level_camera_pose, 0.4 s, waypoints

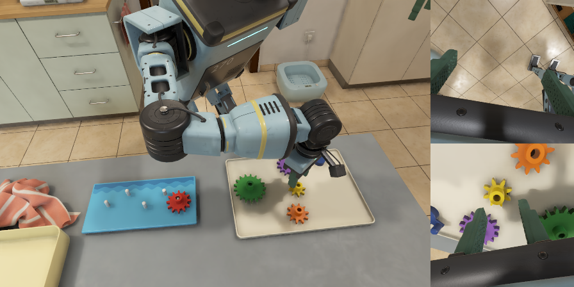R 202 599 397, 1 100 1, -74 1 -68, 42. L 690 410 939, 0 100 0, -76 0 -65, 110. Base. Camera 673, -2 75 66, 100 3 0
R551650349501600501426501432042 L672602485500600500424500435110 B500500500

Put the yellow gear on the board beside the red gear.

R553651350501600500427501432042
